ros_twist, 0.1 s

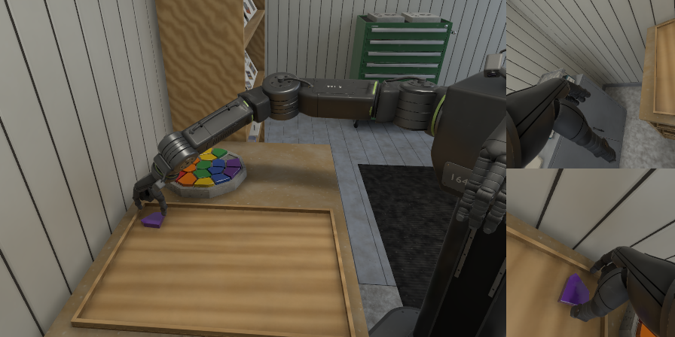R 586 -588 51, -1 0 -100, 48 -88 0, 40, tips 13 3 105, 13 75 105, 5 37 62, -8 34 55, -18 33 50. L 409 43 340, 0 0 -100, -100 0 0, 81, tips 13 10 103, 18 -89 104, 3 -90 105, -11 -90 102, -24 -88 86. Base. Camera 838 131 586, -54 -67 -51, -77 64 -1

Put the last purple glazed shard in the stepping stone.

right_twist: {linear: {x: -0.004, y: -0.011, z: -0.089}, angular: {x: 0.00, y: 0.00, z: 0.00}}
right_gripper: {position: 0.038}
right_thumb: {thumb_x: 0.000, thumb_y: 0.016, thumb_z: 0.000}
right_index: {index_x: 0.000, index_y: -0.018, index_z: 0.000}
right_middle: {middle_x: 0.000, middle_y: 0.000, middle_z: 0.000}
right_ring: {ring_x: 0.000, ring_y: 0.000, ring_z: 0.000}
right_little: {little_x: 0.000, little_y: 0.000, little_z: 0.000}
left_twist: {linear: {x: 0.000, y: 0.000, z: 0.000}, angular: {x: 0.00, y: 0.00, z: 0.00}}
left_gripper: {position: 0.081}
left_thumb: {thumb_x: 0.000, thumb_y: 0.000, thumb_z: 0.000}
left_index: {index_x: 0.000, index_y: 0.000, index_z: 0.000}
left_middle: {middle_x: 0.000, middle_y: 0.000, middle_z: 0.000}
left_ring: {ring_x: 0.000, ring_y: 0.000, ring_z: 0.000}
left_little: {little_x: 0.000, little_y: 0.000, little_z: 0.000}
cmd_vel: {linear: {x: 0.000, y: 0.000}, angular: {z: 0.00}}
